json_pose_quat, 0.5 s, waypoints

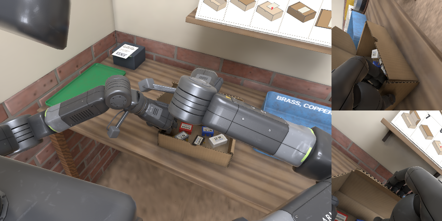R 488 -159 216, 42 -3 -91, 91 -6 42, 53, tips 15 15 124, 21 82 125, 4 82 125, -12 81 122, -28 82 109. L 498 -66 52, 49 -3 -87, 7 100 0, 4, tips 15 -37 124, 21 -56 125, 4 -56 125, -12 -56 122, -28 -53 109. Base. Camera -12 -194 614, 72 17 -68, 27 -96 4
{"right": {"position": [0.488, -0.159, 0.216], "rotation": [0.157, 0.713, 0.667, 0.148], "gripper": 0.053, "thumb": [0.015, 0.015, 0.124], "index": [0.021, 0.082, 0.125], "middle": [0.004, 0.082, 0.125], "ring": [-0.012, 0.081, 0.122], "little": [-0.028, 0.082, 0.109]}, "left": {"position": [0.498, -0.066, 0.052], "rotation": [0.252, 0.032, 0.967, -0.006], "gripper": 0.004, "thumb": [0.015, -0.037, 0.124], "index": [0.021, -0.056, 0.125], "middle": [0.004, -0.056, 0.125], "ring": [-0.012, -0.056, 0.122], "little": [-0.028, -0.053, 0.109]}, "base": [0.000, 0.000, 0.000]}

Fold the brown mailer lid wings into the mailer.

{"right": {"position": [0.512, -0.161, 0.184], "rotation": [0.245, 0.688, 0.645, 0.227], "gripper": 0.036, "index": [0.021, 0.077, 0.125], "middle": [0.005, 0.076, 0.125], "ring": [-0.012, 0.079, 0.122], "little": [-0.027, 0.082, 0.109]}, "left": {"position": [0.497, -0.067, 0.050], "rotation": [0.250, 0.031, 0.968, -0.005], "gripper": 0.000, "thumb": [0.019, -0.070, 0.108], "index": [0.020, -0.038, 0.118], "middle": [0.004, -0.049, 0.121], "ring": [-0.012, -0.049, 0.119]}}
